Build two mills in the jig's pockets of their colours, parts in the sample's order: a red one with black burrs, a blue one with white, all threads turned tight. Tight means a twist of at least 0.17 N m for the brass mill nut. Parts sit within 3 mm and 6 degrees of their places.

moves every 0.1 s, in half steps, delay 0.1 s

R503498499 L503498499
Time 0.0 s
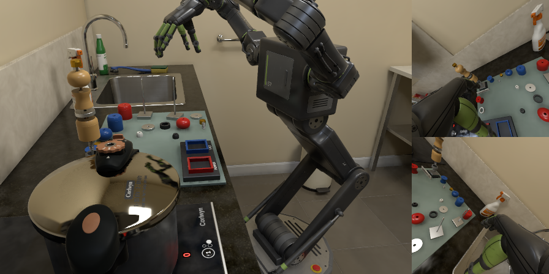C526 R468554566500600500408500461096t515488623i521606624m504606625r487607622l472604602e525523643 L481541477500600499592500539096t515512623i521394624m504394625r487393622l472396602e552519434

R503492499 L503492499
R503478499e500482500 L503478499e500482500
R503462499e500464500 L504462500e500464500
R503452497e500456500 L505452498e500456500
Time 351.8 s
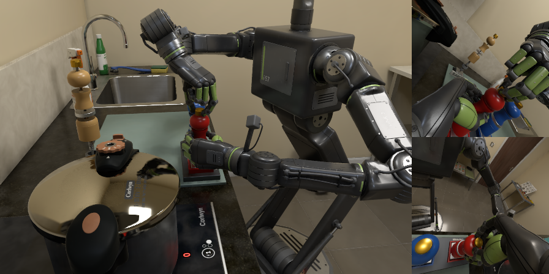C526 R495569438500600500591500459017t515530624i524562625m506562625r490540565l478539559e477542515 L497588436480509598598501520027t515475624i520434626m504433625r487429622l472436609e605588389

Ri499490497m500490496r500500497l501501497
R501496503500510500500r500500497
R501496503500526500500r500500497l500500498
R500498504499556502500t502516495m499491496r500500497l500500498e477494544
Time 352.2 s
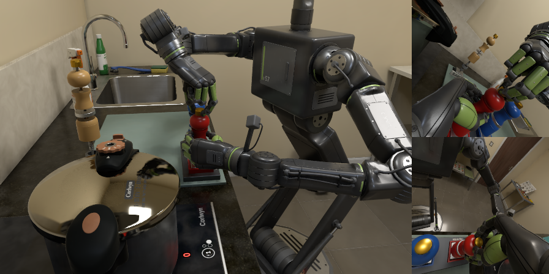C526 R495569438500600500589500454016t515530624i524561625m507561625r490540561l479540555e476542517 L497588436480509598598501520027t515475624i520434626m504433625r487429622l472436609e605588389

R500500504498588504500
R500498504496598503500r500501497l500501498e476466568
R500500504497596501500e488444557
R498500504497592501500
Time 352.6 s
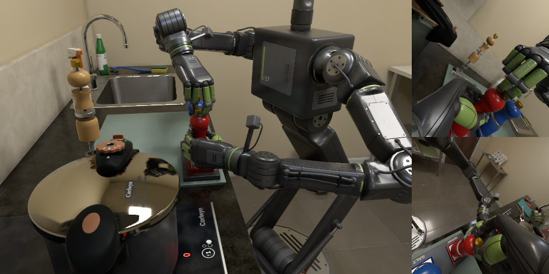C526 R495569438500600501544501410016t515530624i524561625m506561625r490541558l478540553e471535531 L497588436480509598598501520027t515475624i520434626m504433625r487429622l472436609e605588389

R497500505496590503500r500501499l500501498
R497500505496590503500e521432504
R495498504499592502500
R495498504499596502500r499501499
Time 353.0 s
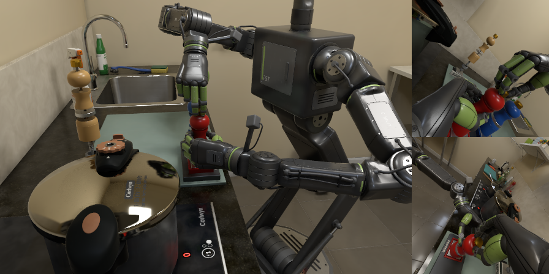C526 R496569438500600500478500402016t516530624i524561625m506561625r490542556l478542551e475520532 L497588436480509598598501520027t515475624i520433626m504433625r487429622l472435610e605588389

R496498503498600504500e550442447
R498496504498604504500
R498496504496606503500
R498494504495608504500e546512416
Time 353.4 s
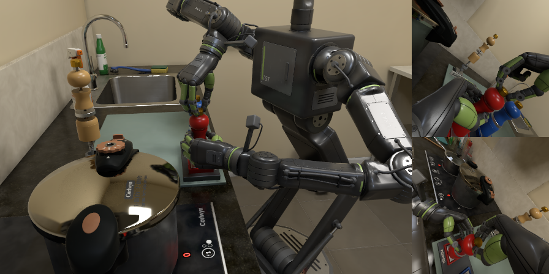C526 R496569438500600501423501437015t516530624i525561625m506560625r490542556l478542551e483512523 L496588436480509598598501520027t515475624i520433626m504433625r487429622l472435610e605588389

R498494504498606504500
R501494503497600501500
R501494503499564502500
R502494505499526502500
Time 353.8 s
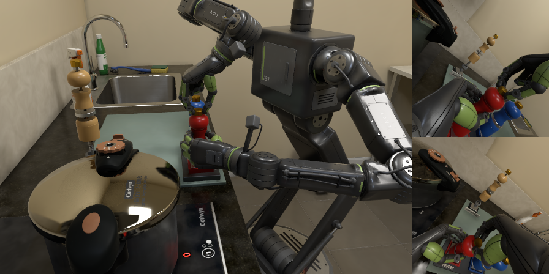C526 R495569438500600500401500516015t516530624i524560625m506560625r489542556l478542551e495515505 L496588436480509598598501520027t515475624i520433626m504433625r487429622l472435610e605588389

hold
hold
hold
R499494502500486500500t501512497i498495498m500495498
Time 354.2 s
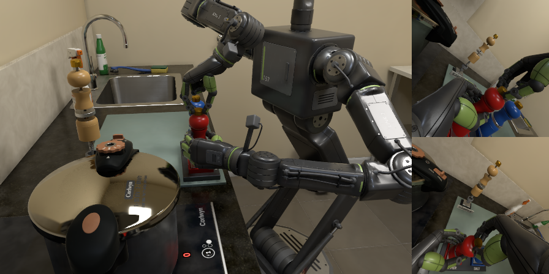C526 R496569438500600500402500522015t516529624i524560625m506560625r489542556l478542551e496515504 L496588436480509598598501520027t515475624i520433626m504433625r487429622l472435610e605588389

R499494502501466498500t500503500i500499500m500499500
R500496504501436498500t500499500i500501500m500502500
R500498504502410496500t500497500i501503500m500504500e449496563
R501500503502396496500t499496499i500508500m500508500r500500501l500500501
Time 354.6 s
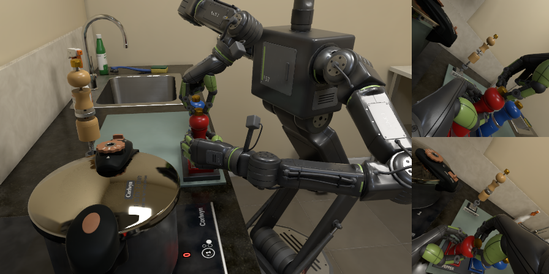C526 R495569438499600500401499487020t516526625i524561625m506561625r489542556l478542551e488514513 L497588436480509598598501520027t515475624i520433626m504433625r487429622l472435610e605588389

R504500502502392496500t499497499m500507500r500500503l500499504
R505500503503392495500t499498499r500499503l501497504e441538573
R505500503503392495500t499501500r500498506l501499504
R505498503500398496500r500500504 Lr500503500l496501500
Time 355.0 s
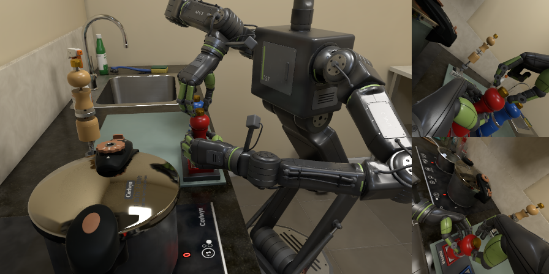C526 R495569438500600502440501420031t515523624i524569625m506569625r490542559l478540554e476521529 L497588436480509598598501520027t515475624i520434626m504433625r487429622l472436609e605588389

R504498502499404497500r500500504l500500502
R504498502499406497500l500500502
R504498502500408496500r500500502
R502496501500408496500i499501500r500500502l501500502
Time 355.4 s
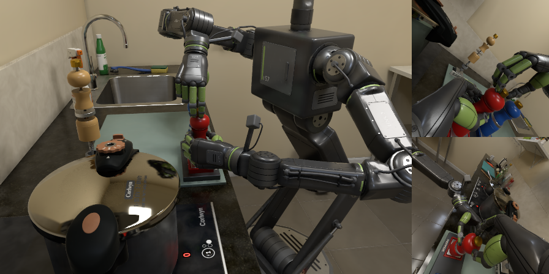C526 R495569438499600501499501400030t515524624i524569625m506569625r490541564l478540557e471530533 L497588436480509598598501520027t515475624i520434626m504433625r487429622l472435609e605588389

R502496501501406498500
R504498502500402500500r500499501
R503498504501398498500r500499501l500499501e530520425
R503496504501410498500
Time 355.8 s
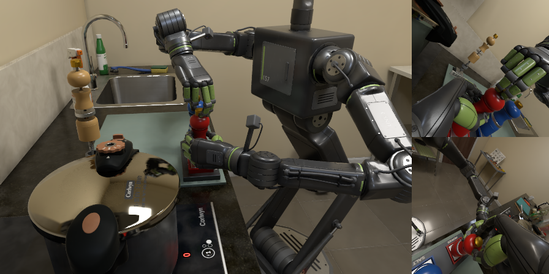C526 R495569438500600501572500431030t515524624i523570625m506569625r490541566l479540559e474542521 L497588436480509598598501520027t515475624i520434626m504433625r487429622l472435609e605588389

R503496504498448499500
hold
hold
Lt502470490r500505499
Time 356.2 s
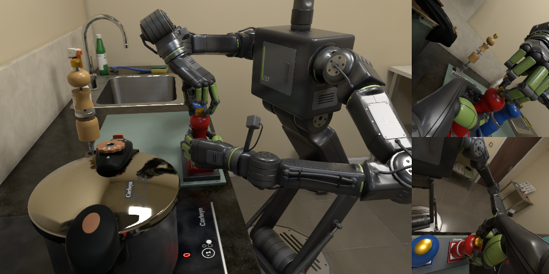C526 R495569438501600500591499458030t515524624i523570625m506569625r490540566l478539560e477542515 L497588436480509598598501520027t515475624i520434626m504433625r487429622l472435609e605588389

Rt500504500i500496500m500496500
hold
Ri500496500m500496500
Rt500503500i500496500m500496500
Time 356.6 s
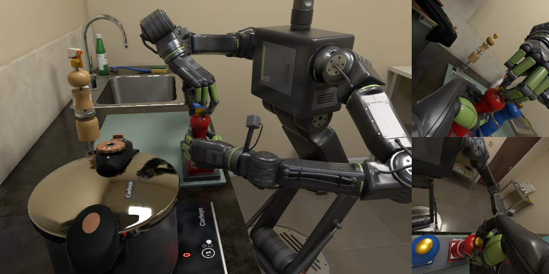C526 R495569438500600500590500457023t515528624i523566625m506565625r490540566l478539560e477542516 L497588436480509598598501520027t515475624i520434626m504433625r486429622l472435609e605588389

Ri500496500m500496500
Rt500503500i500495500m500501500
Rt500499500i500497500
Rt501504499i500498499m500497499r500500499
Rt501511497i499495498m500493498r500500497l501501498
Rt501508498i499496498m500494498l501501497
R501496503500504500500r500500497
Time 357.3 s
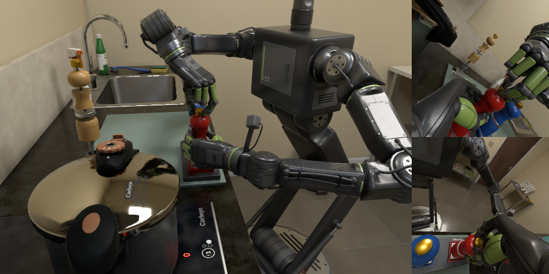C526 R495569438500600500590500457017t515531624i524562625m506563625r490540564l479539558e477542515 L497588436480509598598501520027t515475624i520434626m504433625r486429622l472435609e605588389

R501496503500516500500t501509498i499495499r500500497l501500498
R500498504499536502500t501511497m500494498r500500497l501500498
R500498504498568504500r500500497l500500498e473488556
R500498504498592504500t501511497i499493498m499493498r500500497l500500498
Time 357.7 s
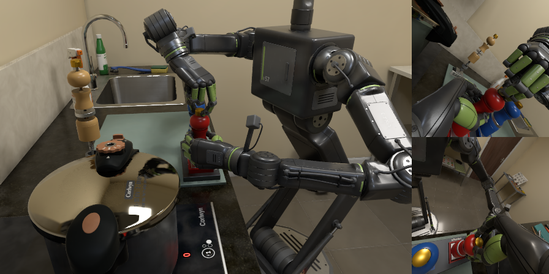C526 R495569438500600500579500439016t515531624i524562625m507563625r490540561l479540555e475543519 L497588436480509598598501520027t515475624i520434626m504433625r486429622l472435609e605588389

R498500504497596501500t501513496l500501498e482458561
R498500504497594501500t501515495i499491497m499491497r500501497l500501498
R498498504497592501500t501516495m500492497l500501498e507432531
R498498504496592503500i498491497
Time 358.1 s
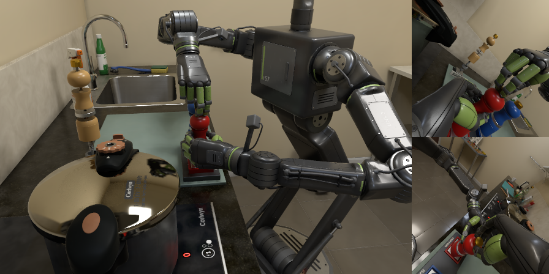C526 R496569438500600500512500401014t515532623i524561625m505561625r490541557l478541552e471530534 L497588436480509598598501520027t515475624i520434626m504433625r486429622l472435609e605588389

R496498503498592504500r500501499l500501499
R496498503499594502500t501513496i498492497m500494497l500501499
R496496503497598501500t501515495i498491497m500493497r500502499e544440455
R497496505496602503500t501514496i498492498m500494498
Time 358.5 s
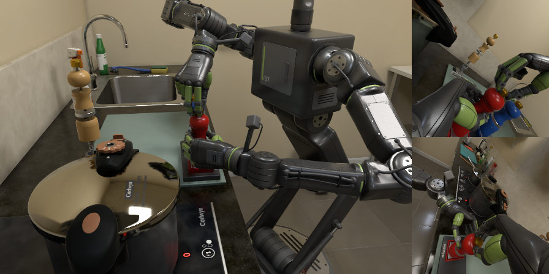C526 R496569438500600500452501412014t515532624i524561625m506561625r490542556l478542551e476519531 L496588436480509598598501520027t515475624i520434626m504433625r486429622l472435610e605588389

R497496505498604504500t501516495i498491497m500493497 Li501521492r501505499l495501500
R498494504498604504500e550498418
R499494502498606504500e547518414
R498494504497606501500i498492497m500494497 Li499520493
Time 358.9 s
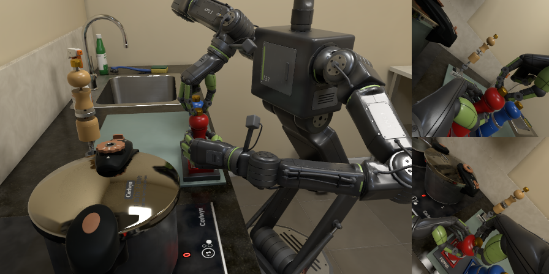C526 R495569438500600500402500481014t515531624i524561625m506560625r490543556l478542551e489513512 L496588436480509598598501520027t515475624i522433626m504433625r487429622l472435610e605588389

R500492504497586501500
R502492505499544502500
hold
R499492506500502500500
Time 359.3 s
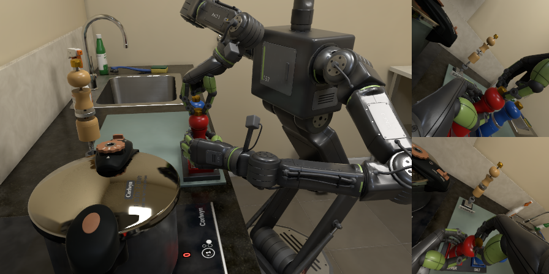C526 R496569438500600500402500519015t514531624i524561625m506561625r490543556l478542551e495515505 L496588436480509598598501520027t515475624i521433626m504433625r487429622l472435610e605588389

hold
hold
R500494504501486498500t502513496i499494498m500495497
R500494504501468498500t501505499i499498499m500498499
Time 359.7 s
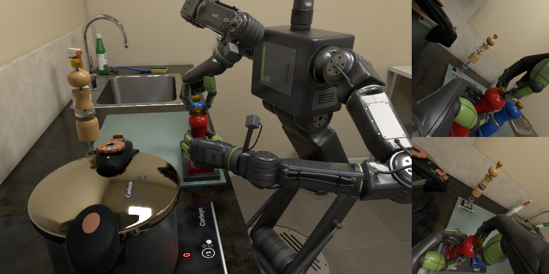C526 R495569438500600500401500516015t515531624i524561625m506561625r490543556l478542551e494515505 L496588436480509598598501520027t515475624i521433626m504433625r487429622l472435610e605588389

R498494504501440498500t499499500i500501500m500501500
R500496504502412496500t499498500i500503500m500504500e451496563
R502500505502398496500t499497499i500505500m500506500
R502500505504394497500t499497499i500506500m500507500r500498503l500499501
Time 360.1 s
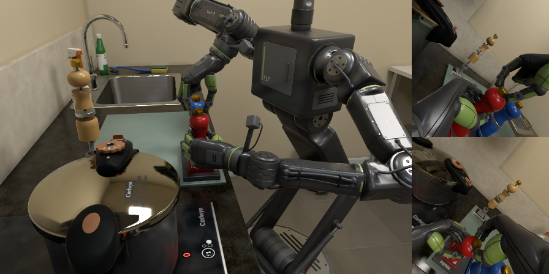C526 R495569438499600500409500458024t515525624i524564625m506564625r490543556l478542551e485515518 L497588436480509598598501520027t515475624i521434626m504433625r487429622l472435610e605588389

R503502504504394497500t500498500r500498506l501498505
R506500501503394495500i500503500r500498506l500499504e451546564
R506500501503398495500t500500501m500501501r500500503l501498504
R505498503500402496500r500500502l501498503
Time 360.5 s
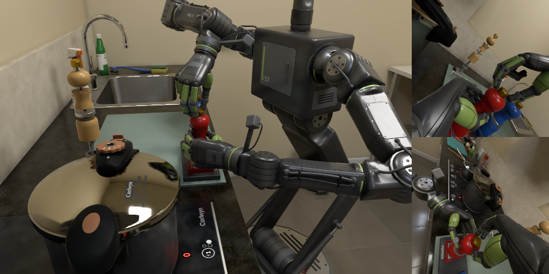C526 R495569438499600502465501406031t515523624i524569625m506569625r490540562l478540555e474524531 L497588436480509598598501520027t515476624i521434625m504433625r487430622l472435609e605588389

R504498502500406496500r500500502l501499503
R504498502500408496500 Ll496501500
R504496502499408497500r500500502
R504496502501404498500r500500502l500500501
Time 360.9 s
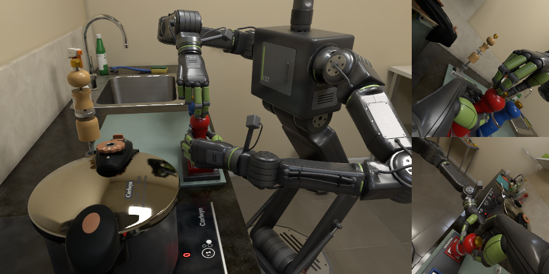C526 R495569438500600501525501403030t515524625i524569625m506569626r490540564l479539558e471534532 L497588436480509598598501520027t515476624i521434625m504433625r487430622l472436609e605588389

R504498502501400498500l500500501
R501498503501398498500e531520428
R500496504501416498500
R503494504498456499500
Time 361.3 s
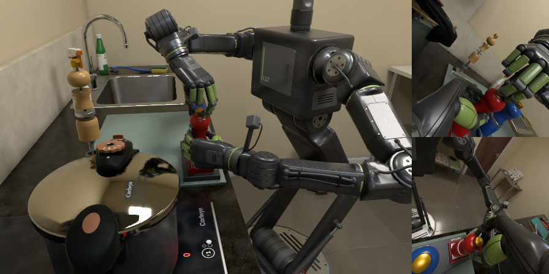C526 R495569438501600501587500451030t515524625i524569625m506569626r490540566l479539559e476542517 L497588436480509598598501520027t515476624i521434625m504433625r487430622l472436609e605588388

hold
hold
hold
Rt500507500i500497501m500494500
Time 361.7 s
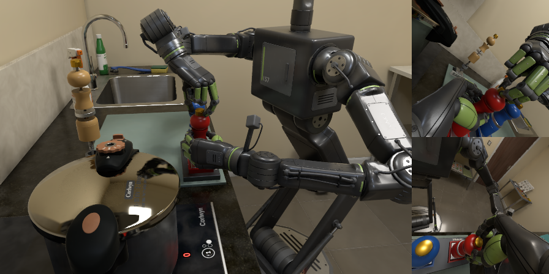C526 R495569438501600500590499455030t515524625i524569625m506569626r490540566l479539559e476542516 L497588436480509598598501520027t515476624i521434625m504433625r487430622l472436609e605588388

hold
Rt500507499i500496500m500494499
Rt500506500i500494500m500494500
Rt500501500i500494500m500499500
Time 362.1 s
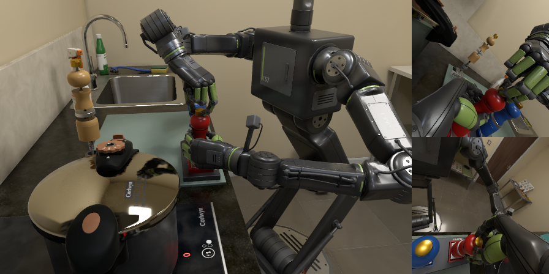C526 R495569438500600500589500455019t515530625i524565626m506564626r490540566l479539559e476542516 L497588436480509598598501520027t515476624i521434625m504433625r487430622l472436609e605588388

Ri500494500
Rt501508498i499497499m500495498
Rt502516495i499495497m500492496r500500497l500501498
Ri499495497m500492497l501500497
Rt501515495i499493498m500492497r500500497l501501497
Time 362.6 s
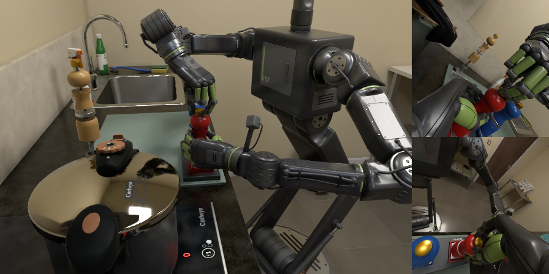C526 R495569438500600500589500455016t515532625i524563625m506563625r490540563l479539557e476542516 L497588436480509598598501520027t515476624i521434625m504433625r487430622l472436609e605588388

R503498504500506500500r500500497l501501498
R503498504500520500500l500500498
R501498503499542502500r500500497l500500498
R501500503498574504500e474486554
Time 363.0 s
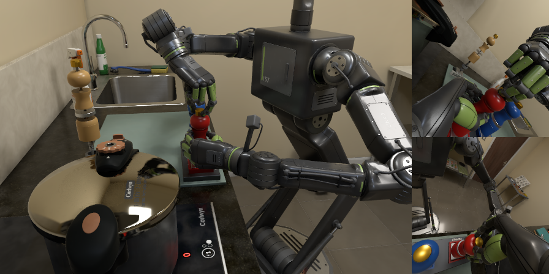C526 R495569438500600500581500441016t515531624i524562625m507563626r491540560l479540555e474543520 L497588436480509598598501520027t515476624i521434625m504433625r487430622l472436609e605588388

R500500504498592504500r500501497l500501498
R500500504497596501500t502517495m499491497l500501498
R498500504497596501500t502519494i498492497m499489496r499501498l500501498e496446543 Lt503470490m500510497r501505499l497501500
R498500504497592501500t502520494i498491497r499501498
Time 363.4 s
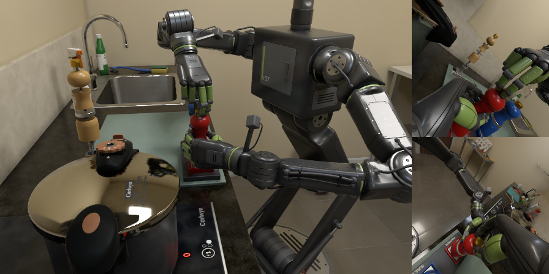C526 R495569438500600500523500403015t515532624i524562625m506562626r490541557l479541552e471534533 L497588436480509598598501520027t515475624i521434626m504433625r487429622l472435609e605588389

R498500504499592502500l500501499
R496500503499594502500t502520493r500501499
R496498503497596501500r500501499
R495498504496600503500e541446452
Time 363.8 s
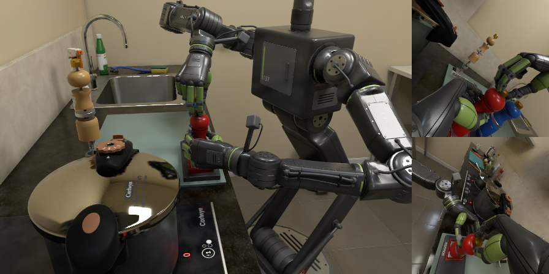C526 R496569438500600500463500407015t515532625i524562625m506562626r490542556l478542551e474524532 L497588436480509598598501520027t515475624i521434626m504433626r487429622l472435610e605588389

R495498504498602504500
R496496503498604504500
R496496503499604502500e552498419
R498496504499606502500
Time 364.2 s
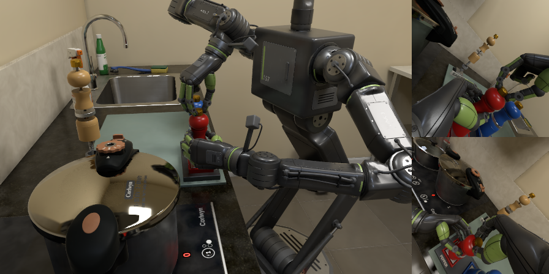C526 R495569438500600500409500459015t516531625i524561625m506562626r490543556l478542551e484514520 L496588436480509598598501520027t516475624i521433626m504433626r487429622l472435610e605588389

R499494506498602504500e561502426
R499494506498568504500
Li499521492m500511495l497502500
R498494508502506501500
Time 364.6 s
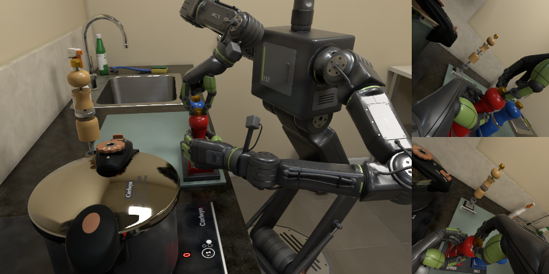C526 R496569438500600499401500517015t515531625i524561625m506561626r490543556l478542551e494515505 L496588436480509598598501520027t516475624i521433626m504433626r487429622l473436610e605588389

hold
hold
hold
R500496504501488498500t501516495i499495498m500493497
R500496504501468498500t500505499i500498500m500498499
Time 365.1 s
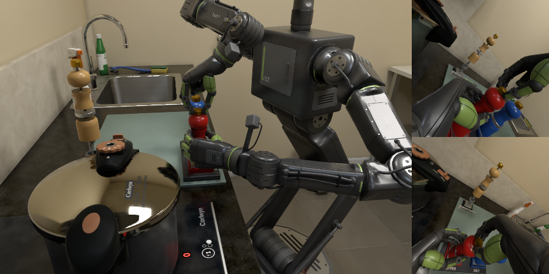C526 R495569438499600500402499518015t515531625i524561625m506562626r490543556l478542551e495515505 L496588436480509598598501520027t516475624i521433626m504433625r487429622l473436610e605588389

R499496506501438498500t500499500i500501500m500501500e467492541
R500498504504412497500t500497500i500503500m500504500
R502500505504400497500t499497499i500505499m500506500
R503500504502396496500t499496499i500507500m500507500r500500503l501498502e441524573
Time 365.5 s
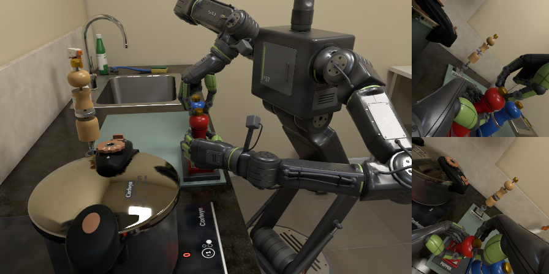C526 R495569438500600500403500475021t516526625i524562625m506563626r490543556l478542551e488514514 L496588436480509598598501520027t516475624i521434625m504433625r487429622l472436610e605588389

R505500503502394496500r500499504l501497503
R508500502504396497500t500499500r500498507l500499504
R505500503502400496500t500501500r500499504l500499503
R504498502502404496500r500500504
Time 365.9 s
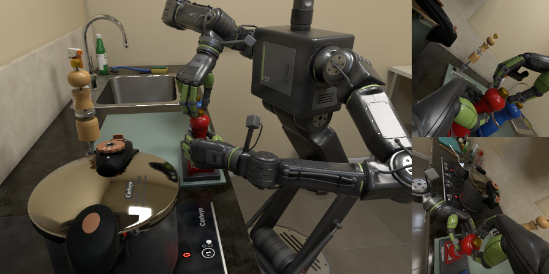C526 R495569438499600501458501409031t515523624i524569625m506570626r490541561l478540555e474525531 L496588436480509598598501520027t516476624i521434625m504434625r487430622l473436610e605588389

R504498502502406496500r500500502l500500502
R504498502500410496500r500500502l500500502
R503498504499408497500r500500502
R503496504501404498500l501500502
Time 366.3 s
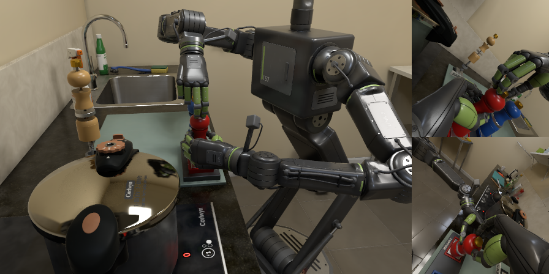C526 R495569438500600501526501403030t515524624i524569625m506570626r490541564l478539557e471537531 L496588436480509598598501520027t516476624i521434625m504434625r487430622l473436610e605588389

R504496502501402498500r500499501
R502498501501398498500e532518426
R503498504500416500500l500500501
R503496504500458500500
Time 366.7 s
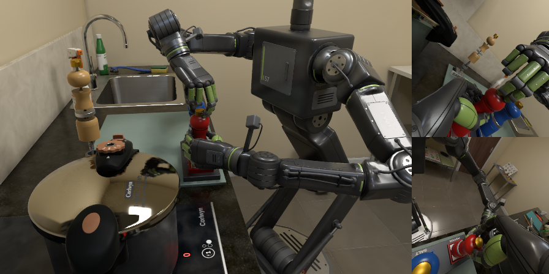C526 R495569438501600500584500446030t515524624i524569625m506570626r490540566l479539559e476542517 L496588436480509598598501520027t516476624i521434625m504434625r487430622l473436610e605588389

hold
hold
Lm500510497l497501500
Rt500505500i500496500m500494499
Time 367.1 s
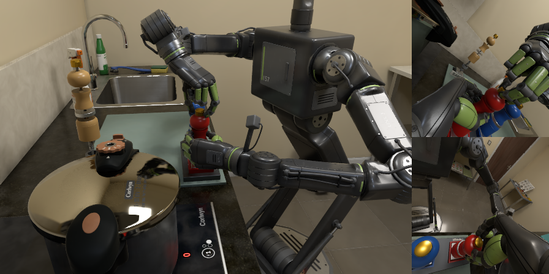C526 R495569438501600500589500455030t515524624i524569625m506570626r490540566l479539560e477542516 L496588436480509598598501520027t516476624i521434625m504434625r487430622l473436610e605588389

hold
Rt500505500i500495500m500494500
Rt500504500i500495500m500495500
Rt500504500i500495500m500495500
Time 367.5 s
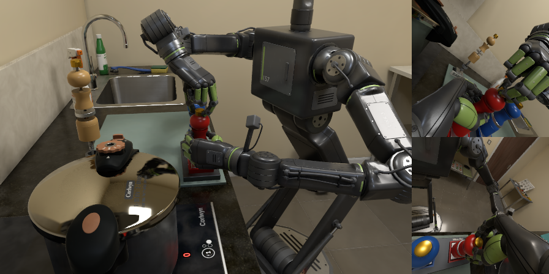C526 R495569438500600500589500455018t515529625i524563626m506563626r490540566l479539560e477542516 L497588436480509598598501520027t515476624i521434625m504434625r487430622l473436610e605588389

Rt500501500i500499500m500499500
Rt501508498i499497499m500496498r500500499l500500499
Rt501516495i498493498m500493497r500500497l501500497
R500498504499506502500t502518494i498492497m499492496
R501498503499518502500i499492497r500500497l501501497
R501498503499542502500t502518494i499490497m499490496r500500497
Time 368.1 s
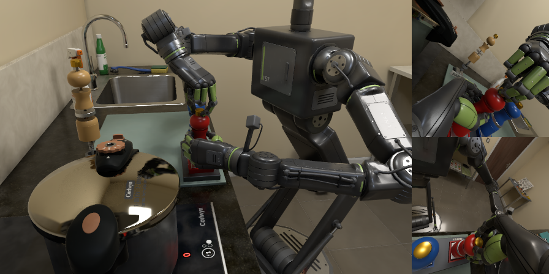C526 R495569438500600500588500452015t515532624i523563625m506561625r490540563l479539557e476542516 L497588436480509598598501520027t515476624i521434625m504434625r487430622l473436610e605588389

R501498503497574501500m500491497r500500497l500500498
R500498504497594501500r500500497l500500498e474472568
R500498504497596501500
R500498504497594501500r500501497l500501498
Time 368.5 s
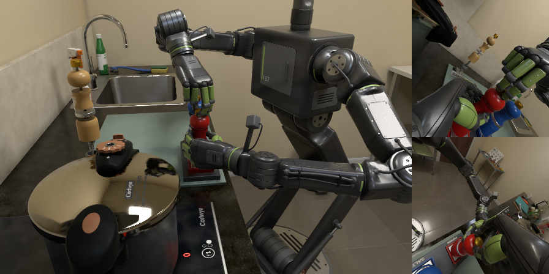C526 R495569438500600500539500408015t515532624i524562625m506561625r490540559l479540554e471537531 L497588436480509598598501520027t515476624i521434625m504434625r487430622l473436610e605588389

R500498504499592502500
R498498504499590502500
R498498504499594502500i498490497r499501499l500501498e526434484
R498498504498598504500
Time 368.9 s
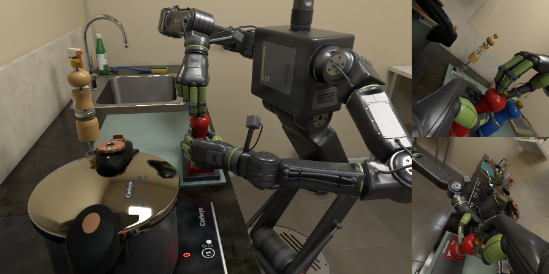C526 R496569438500600501472501404015t516532624i524562625m506560625r490541557l478541552e474524532 L496588436480509598598501520027t515476624i521434625m504434625r487430622l473436610e605588389

R498496504496600503500
R496496503496602503500r500502499e550456438
R496494503496604503500
R499494502499604502500e550500418
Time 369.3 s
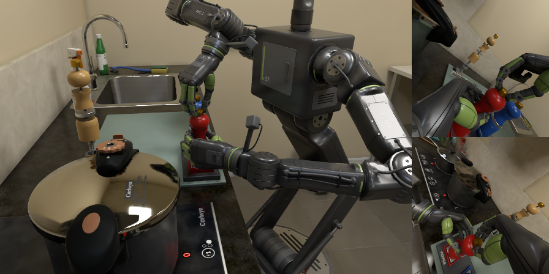C526 R496569438500600500413500451015t515531624i524562625m506560625r490543556l478542551e484514519 L496588436480509598598501520027t516475624i521434625m504434625r487429622l473436610e605588389

R499494502499602502500
R500494504497600501500e560500428
R502494505499568502500
R503494504499528502500
